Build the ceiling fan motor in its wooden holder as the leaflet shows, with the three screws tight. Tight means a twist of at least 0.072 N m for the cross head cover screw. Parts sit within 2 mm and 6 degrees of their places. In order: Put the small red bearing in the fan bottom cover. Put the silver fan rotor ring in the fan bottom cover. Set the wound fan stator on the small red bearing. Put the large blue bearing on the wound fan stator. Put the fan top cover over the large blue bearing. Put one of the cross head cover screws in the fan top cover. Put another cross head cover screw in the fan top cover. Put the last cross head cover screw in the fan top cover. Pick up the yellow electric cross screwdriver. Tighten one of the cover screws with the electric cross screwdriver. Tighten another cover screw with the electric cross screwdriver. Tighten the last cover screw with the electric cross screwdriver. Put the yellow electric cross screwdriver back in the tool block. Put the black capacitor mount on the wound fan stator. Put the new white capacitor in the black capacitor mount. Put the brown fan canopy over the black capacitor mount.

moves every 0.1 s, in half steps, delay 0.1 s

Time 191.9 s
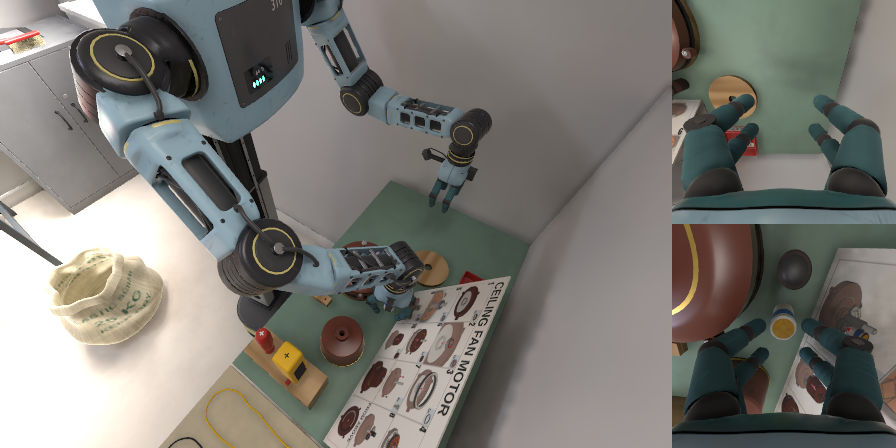C553 R528691326500600500593500462036t518474631i519526631m481526631r481474631e469592304 L569661392500600500559500580060t518538631i519461631m481462631r481538631e513612443

Rt500505500i500496500m500495500r500505500
hold
Rt500505500i500496500m500495500r500505500
Rt500505500i500496500m500495500r500505500
Rt500504500i500496500m500495500r500505500
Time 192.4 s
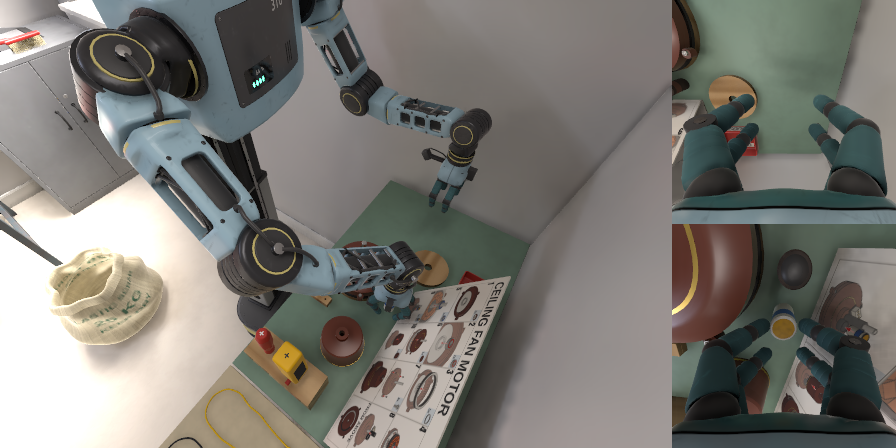C553 R528691326500600499593499462028t518479631i519522631m481522631r481478631e469592304 L569661392500600500559500580060t518538631i519461631m481462631r481538631e513612443

Ri500496500
Rt500502499i500497499m500497499r500503499
Rt500503499i500496499m500497499r500503499
R498496500t500505499i500494499m500496499r500504499
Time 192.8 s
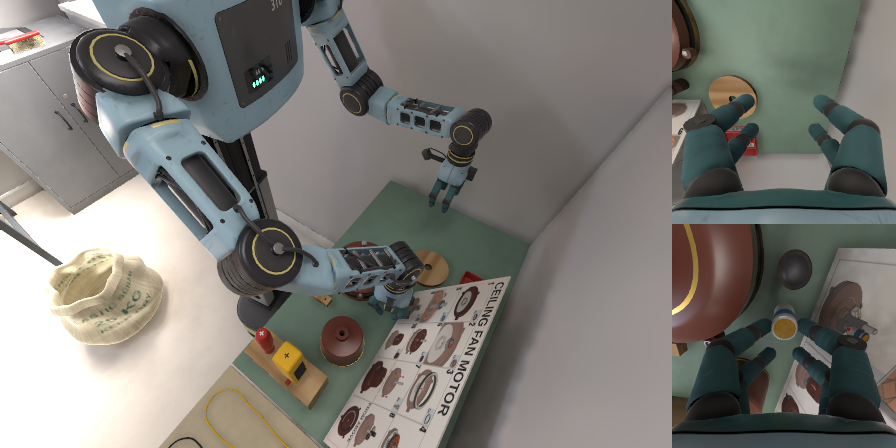C553 R528691326500600499593499462024t518481631i519521631m481517631r481483631e469592304 L569660392500600500559500580060t518538631i519461631m481462631r481538631e513612443

R498486500
R498474500
R496462500
R494452504502498500500
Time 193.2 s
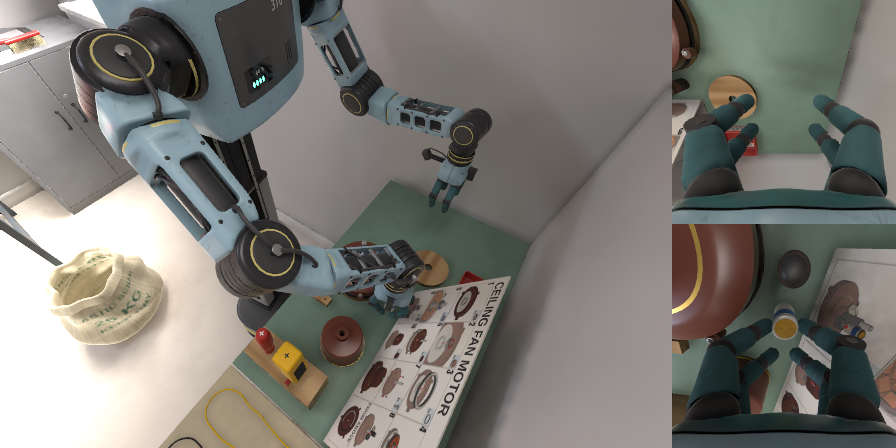C553 R528690326500600499593499462023t518482631i519521631m481514630r481486630e468592303 L569661392500600500559500580060t518538631i519461631m481462631r481538631e513612443

R484430512500492500500
R473410529500486500500t500503499i500495498m500501500r500499500
R451402549500478500500t500502499e481458452
R431406566500474502500r500498500e481462460
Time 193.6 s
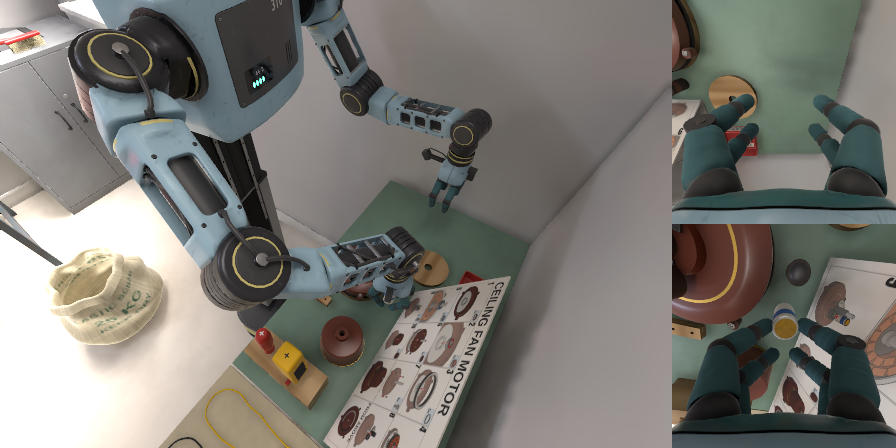C553 R526678328501600499594499466023t518482631i519521632m481514630r481487630e466587296 L569661392500600500559500580060t518538631i519461631m481462631r481538631e513612443

R418426578500472502500t500503499i500494498r500499500e485474472
R416450580500474504500t500504499m500499500r500501500e490490486
R431482566500478504500e496502498
R453506547502484504500
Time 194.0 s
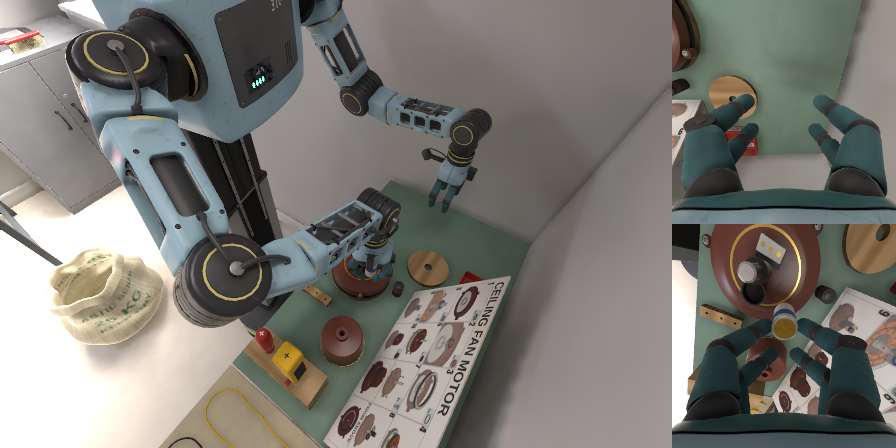C553 R513664340502600499598498481023t518481631i519520631m481514630r481485630e462582290 L569661392500600500559500580060t518538631i519461631m481462631r481538631e513612443

R475514527
hold
hold
hold
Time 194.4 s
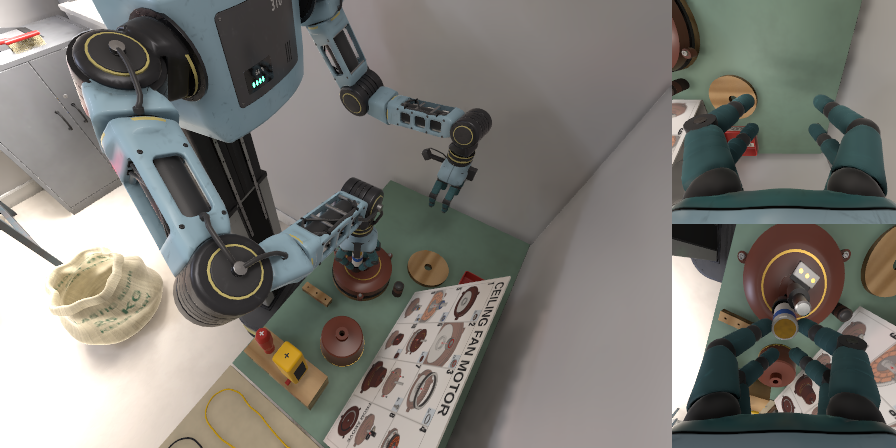C553 R507665346500600500599500488023t518482631i519521631m481513630r481487630e462583291 L569661392500600500559500580060t518538631i519461631m481462631r481538631e513612443

hold
R498504500
R496508500
R496512500
R498514500498498498500
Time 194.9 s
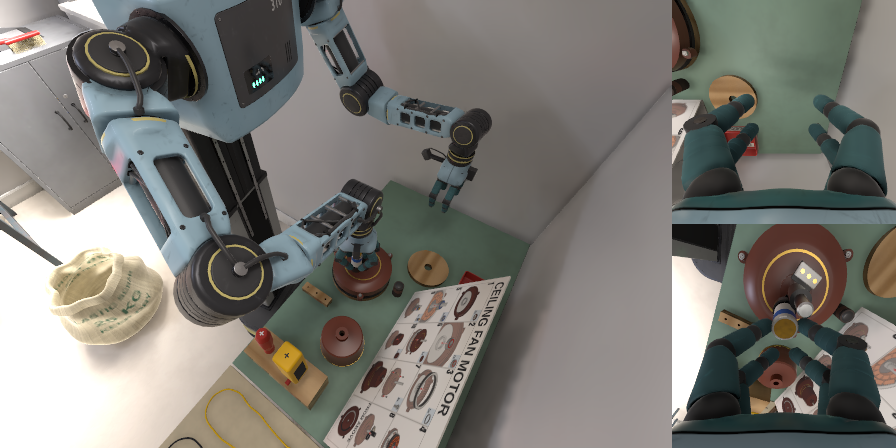C553 R507667346500600500599500488023t518482631i519521631m481513630r481487630e462584291 L569660392500600500559500580060t518538631i519461631m481462631r481538631e513612443

R498514500
R498514500
R500514500
R500514500
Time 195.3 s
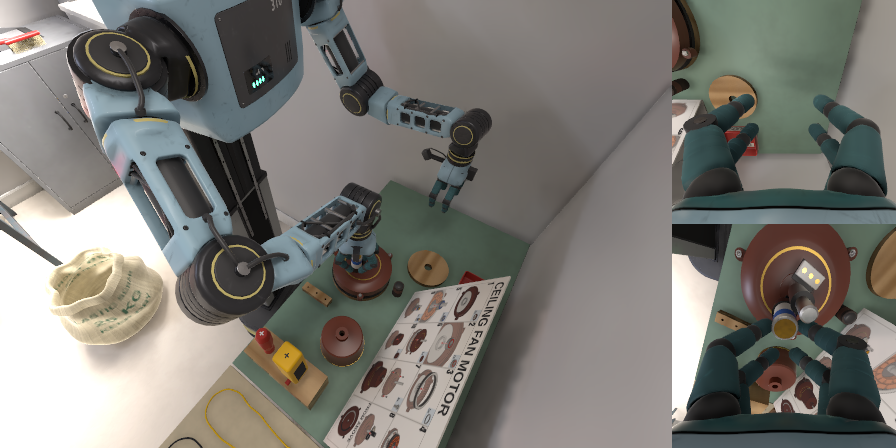C553 R507669346500600500599500489023t518482631i519521631m481513630r481487630e462585292 L569660392500600500559500580060t518538631i519461631m481462631r481538631e513612443

hold
R500504500
hold
hold
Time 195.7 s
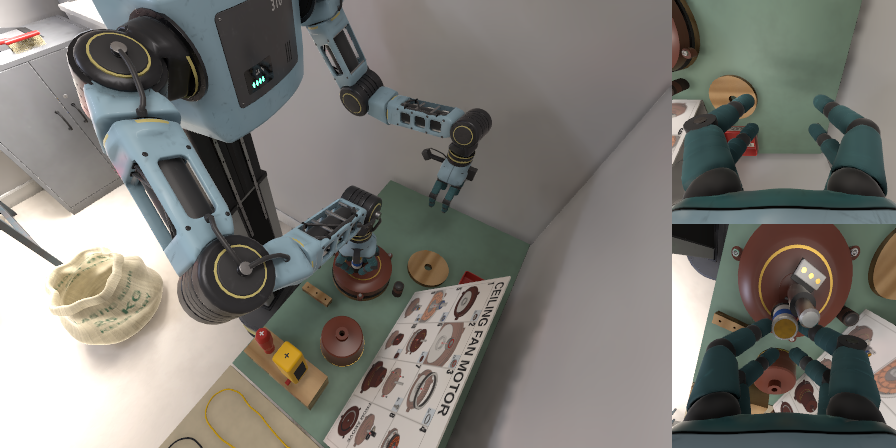C553 R507671346500600500599499489023t518482631i519521631m481513630r481487630e462585292 L569660392500600500559500580060t518538631i519461631m481462631r481538631e513612443

hold
hold
R500498500
hold
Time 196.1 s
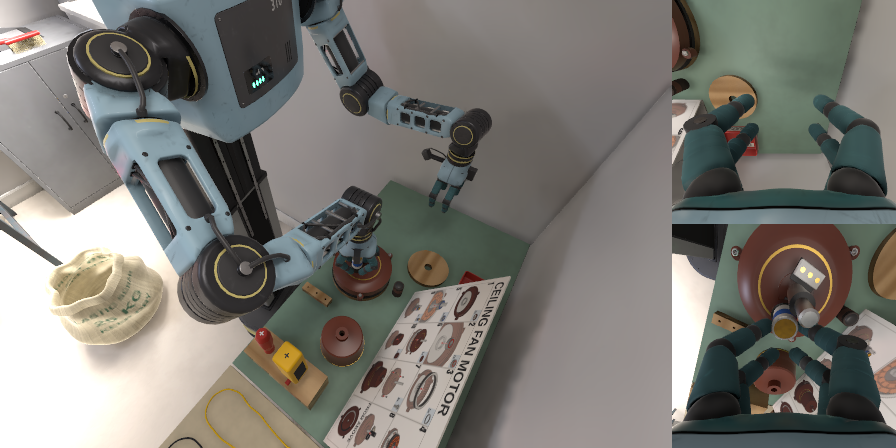C553 R507671346501600500599499489023t518482631i519521631m481513630r481487630e462585292 L569660392500600500559500580060t518538631i519461631m481462631r481538631e513612443

hold
hold
hold
hold
Rt500502500i500497500
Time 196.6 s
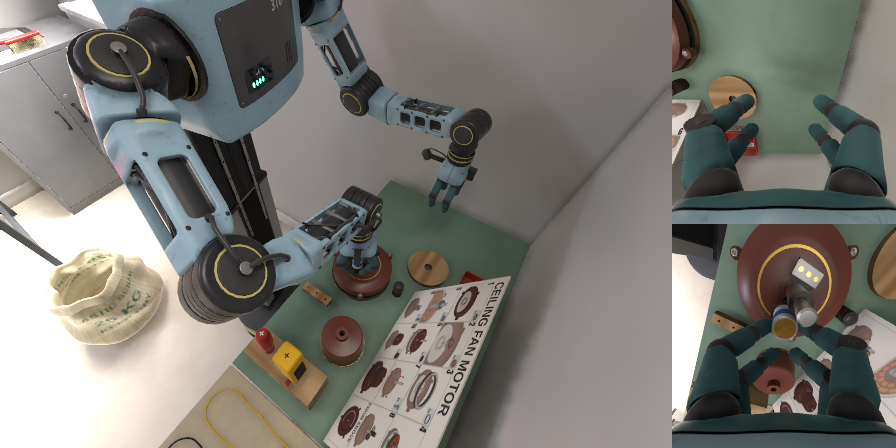C553 R508671346501600500599499489023t518482631i519521631m481513630r481487630e462585292 L569660392500600500559500580060t518538631i519461631m481462631r481538631e513612443

Rt500499500i500499500
Rt500498500i500502500m500502500r500498500
Rt500496500i500504500m500505500r500495500
Rt500494500i500507500m500509501r500491501
Ri500504500m500509501r500491501
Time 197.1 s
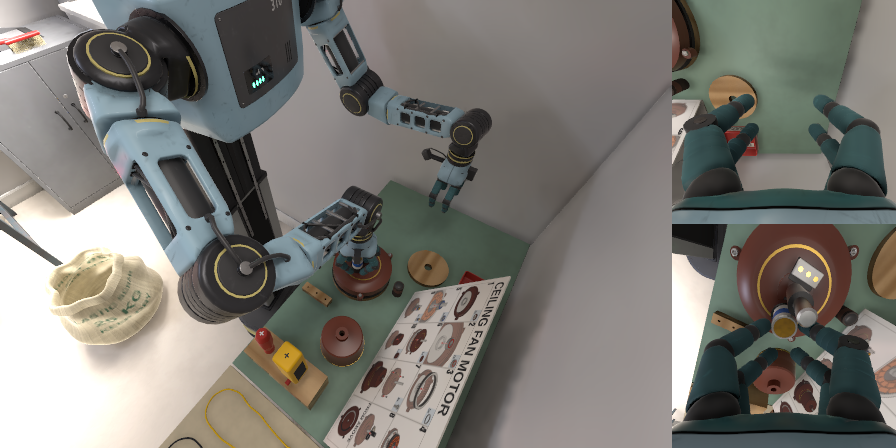C553 R508671346501600500599499489029t518478632i519523631m481516630r481484630e462585292 L569660392500600500559500580060t518538631i519461631m481462631r481538631e513612443

Rt500498500i500501500m500507501r500493501
hold
hold
hold
R498474500t500497500i500502500m500504500r500496500
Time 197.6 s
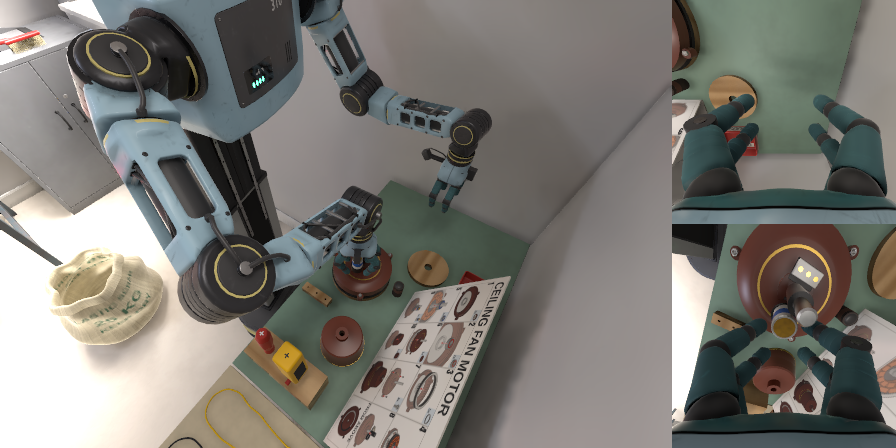C553 R508671346501600500599499489035t518475632i519526631m481524631r481476631e462585292 L569660392500600500559500580060t518538631i519461631m481462631r481538631e513612443

R498448500
R498424500
R496418496500502502500
R489438476500506502500e485464472
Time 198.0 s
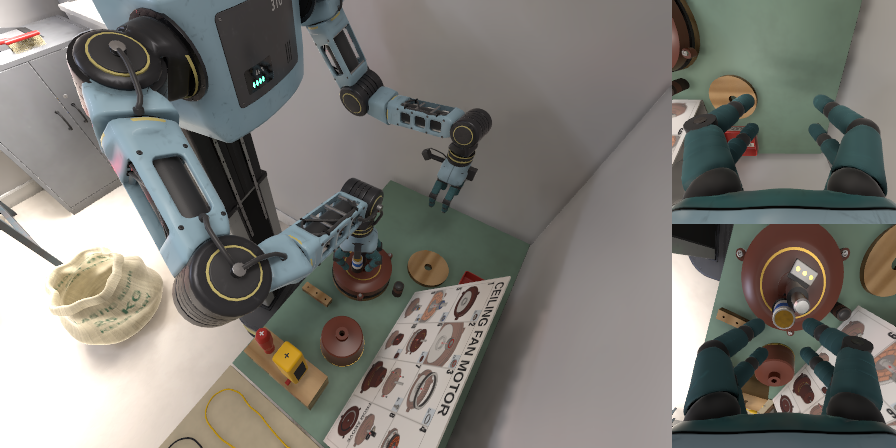C553 R508664346501600500599499489039t518472632i519527631m481527631r481473631e461583290 L569661392500600500559500580060t518538631i519461631m481462631r481538631e513612443

R481468450500512502500
R470504417500530500500
R461530389500546500500
R455550373500560500500
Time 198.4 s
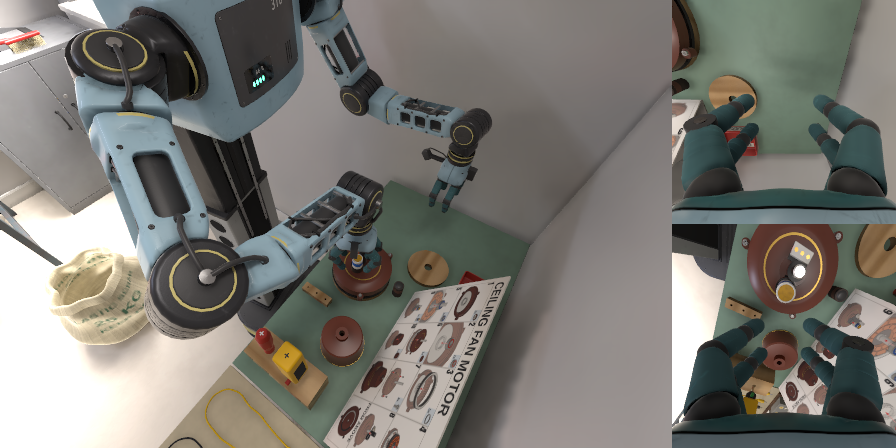C553 R505656338501600500598499481039t518472632i519528631m481528631r481472631e456577285 L569661392500600500559500580060t518538631i519461631m481462631r481538631e513612443

R453562369500564502500
R455570377500564502500
R461572391500560500500e452498491
R472564421498548500500
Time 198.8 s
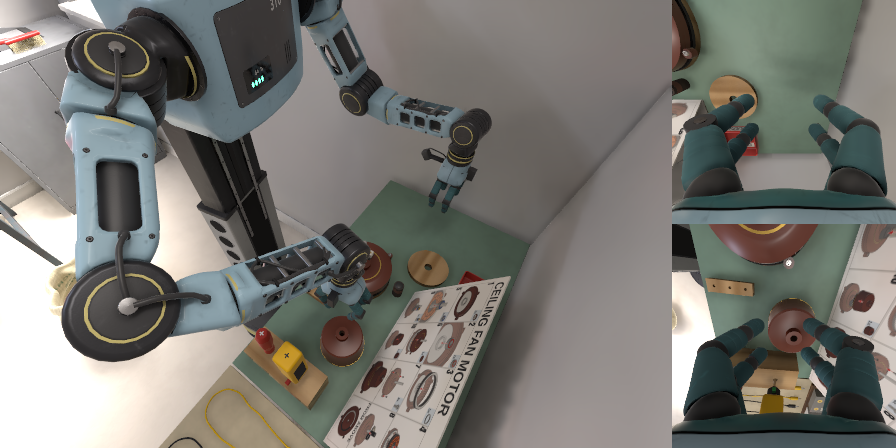C553 R498667316500600501585501447039t518472632i519528631m481528631r481472631e440576279 L569660392500600500559500580060t518538631i519461631m481462631r481538631e513612443

R483548450498532500500
R489528478498518500500
R496512494
R498502500
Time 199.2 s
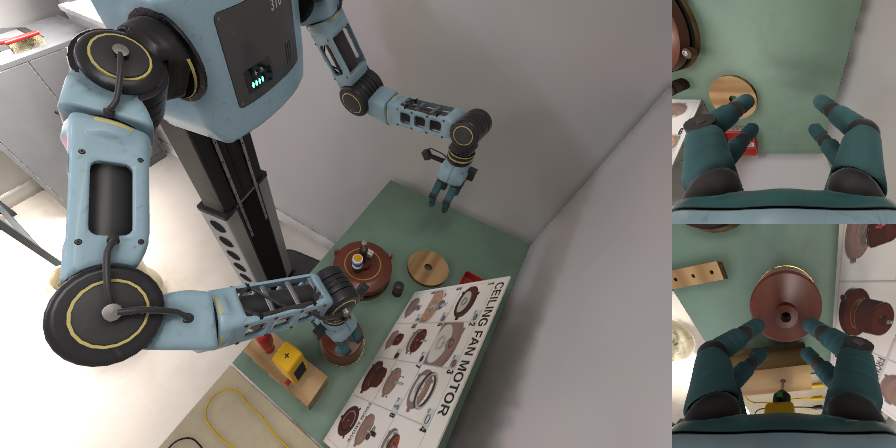C553 R494676304499600501570501428039t518472632i519528631m481528631r481472631e437577279 L569660392500600500559500580060t518538631i519461631m481462631r481538631e513612443

hold
hold
R500514502
R502530502500498498500
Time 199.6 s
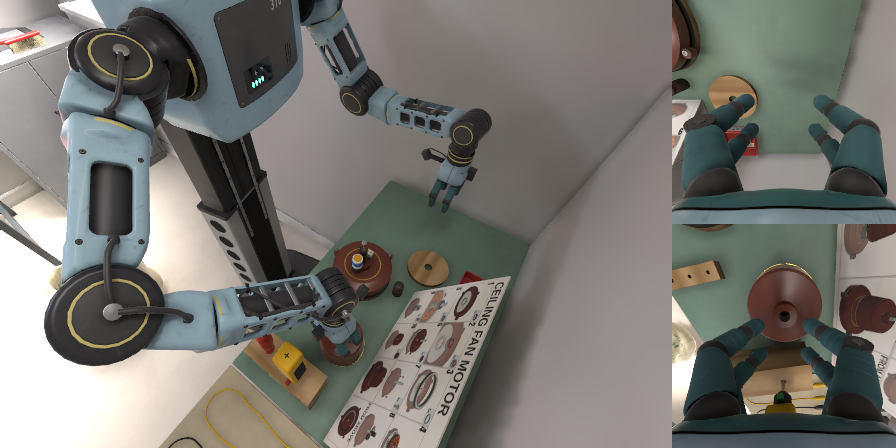C553 R494677304500600500569500428039t518472632i519528631m481528631r481472631e436577279 L569660392500600500559500580060t518538631i519461631m481462631r481538631e513612443

R500536502
R500528502
R498516502
hold
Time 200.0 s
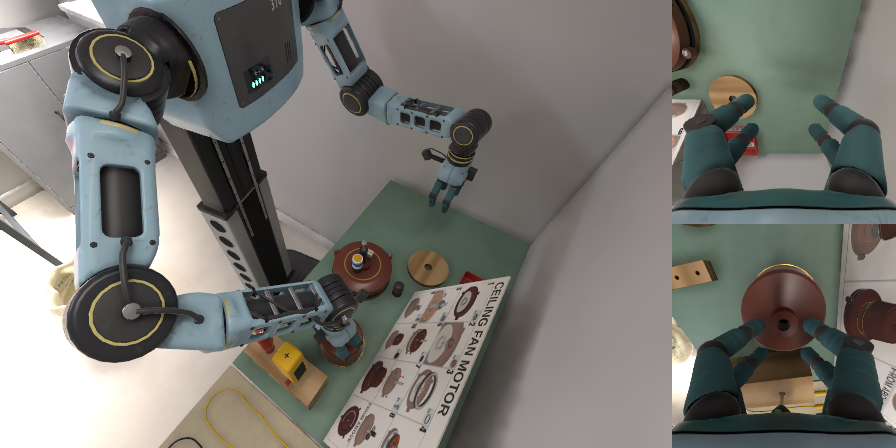C553 R494683304500600500570500428039t518472632i519528631m481528631r481472631e438580281 L569660392500600500559500580060t518538631i519461631m481462631r481538631e513612443

hold
hold
Rt500507500i500494500m500494500r500506500
Rt500503500i500497500m500498500r500502500
Rt500506498i500491498m500492498r500508498
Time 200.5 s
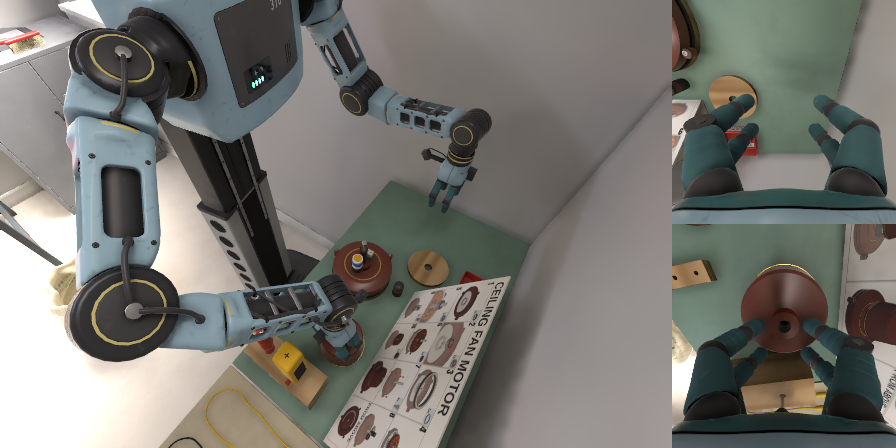C553 R494683304500600500570500428037t518473632i519527631m481527631r481473631e438581281 L569660392500600500559500580060t518538631i519461631m481462631r481538631e513612443

Rt500506500i500494500m500495500r500505500
Rt500505500
Rt500499501i500501501m500497501r500503501
Rm500496501r500504501
